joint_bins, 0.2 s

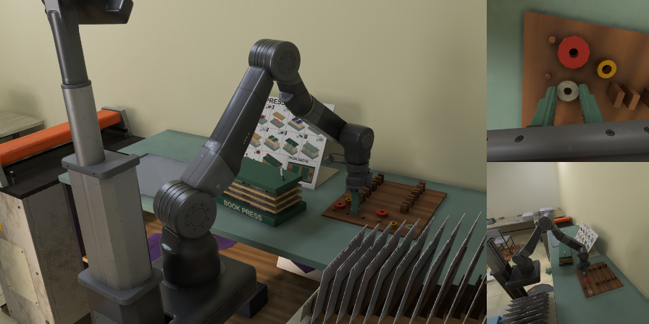R joints 16 51 77 0 52 59, 579 -216 28, 0 0 -100, 97 26 0, 29. Torso joints 477. Base. Camera -685 -765 760, 73 56 -39, 59 -81 -7

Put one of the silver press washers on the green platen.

126 119 128 128 138 130 0 128 128 128 128
